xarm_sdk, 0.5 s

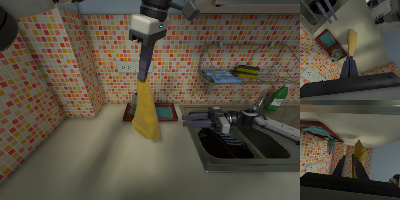R 554 -170 137, 17 96 -22, -99 17 0, 35. L 520 25 375, 23 20 -95, -89 43 -13, 2. Base. Head 0 32. Camera 160 0 498, 85 0 -52, 0 -100 0
right.set_servo_cartesian([554.4, -170.3, 137.0, -179.9, 77.2, -99.8])
right.set_gripper_position(229)
left.set_servo_cartesian([520.1, 24.8, 375.5, -172.4, 16.0, -113.9])
left.set_gripper_position(12)
base.move(0.0, 0.0, 0.0)
head.move(0.0, 31.6)

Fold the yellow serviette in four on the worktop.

right.set_servo_cartesian([554.4, -170.2, 136.8, -179.9, 77.2, -99.8])
left.set_servo_cartesian([513.9, 29.2, 374.2, -171.4, 7.9, -96.6])
left.set_gripper_position(19)
base.move(0.0, -0.1, 0.0)
